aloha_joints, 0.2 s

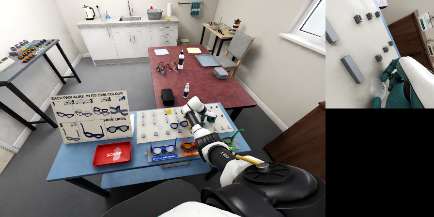R joints 31 19 44 -23 -89 76, 411 -521 5, -36 2 -93, -4 -100 0, 20, tips 17 22 107, 17 70 108, 7 45 64, -10 42 58, -22 41 52. Torso joints 462. Base. Head -23 47. Camera 64 -35 714, 63 -26 -73, -39 -92 0
[0.535, 0.336, 0.773, -0.410, -1.558, 1.326, 0.21, 0.017, 0.022, 0.107, 0.017, 0.070, 0.108, 0.007, 0.045, 0.064, -0.010, 0.042, 0.058, -0.022, 0.041, 0.052, 0.462, 0.000, 0.000, 0.000, -0.400, 0.822]

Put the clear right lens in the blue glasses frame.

[0.592, 0.325, 0.690, -0.446, -1.581, 1.295, 0.05, 0.017, 0.025, 0.105, 0.018, 0.065, 0.106, 0.007, 0.045, 0.064, -0.010, 0.042, 0.058, -0.021, 0.040, 0.053, 0.462, 0.000, 0.000, 0.000, -0.400, 0.822]
